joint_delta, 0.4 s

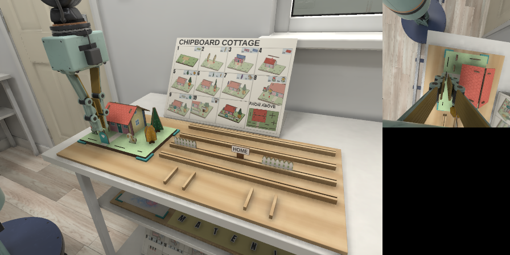R joints 56 29 137 -2 13 -145, 312 -429 91, 0 -2 -100, 100 1 0, 8. Torso joints 18. Base. Camera -94 -961 382, 77 43 -47, 46 -89 -6

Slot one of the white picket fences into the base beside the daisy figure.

R520502406515596465522 B500500500
